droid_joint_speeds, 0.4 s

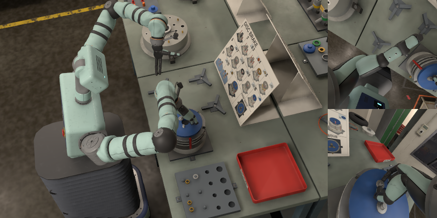R joints 124 55 -93 118 -141 123 -74, 495 -131 1013, 19 10 -98, 49 -87 0, 9, tips 14 24 90, 15 53 92, 5 38 54. L joints 113 78 -74 109 -71 100 -69, 419 112 1112, -21 -89 -41, 9 -44 89, 71, tips 101 -4 42, 19 -89 104, 4 -85 108. Torso joints 181. Base. Camera 246 -1158 2545, 8 59 -80, 97 -23 -7

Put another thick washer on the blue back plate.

[0.00, 0.03, 0.01, 0.03, 0.00, -0.05, -0.05, 0.86, 0.000, -0.009, 0.003, -0.001, 0.011, 0.004, 0.000, 0.000, 0.000, 0.00, 0.00, 0.00, 0.00, 0.00, 0.00, 0.00, 0.11, 0.000, 0.000, 0.000, 0.000, 0.000, 0.000, 0.000, 0.000, 0.000, 0.000, 0.000, 0.000, 0.000]
